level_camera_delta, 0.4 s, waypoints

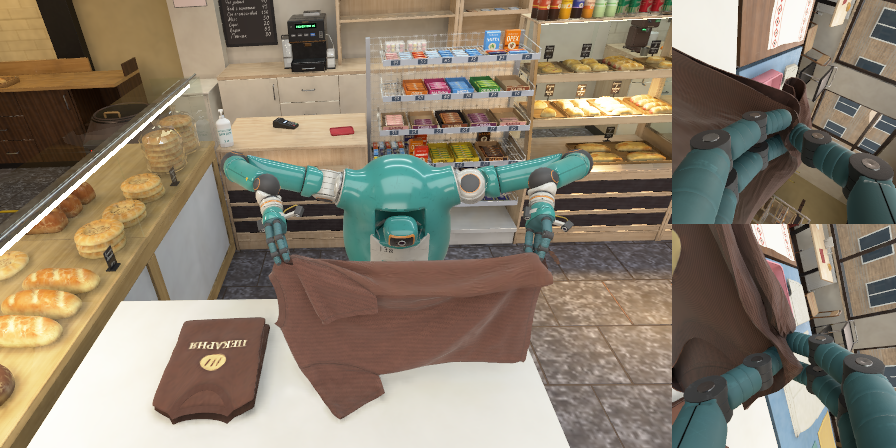R -167 661 888, 23 42 -88, -20 -87 -46, 0, tips 0 -6 146, 12 9 148, -12 6 147. L 448 665 856, -30 42 -86, 14 -87 -47, 0, tips 0 11 145, 12 -3 146, -12 -3 148. Base. Camera 1910, -3 54 84, 100 5 0

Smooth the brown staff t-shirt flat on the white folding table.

R500500500500500500501t500529482i500475487m500477488 L500500500t500487494i500509496m500513493 B500500500
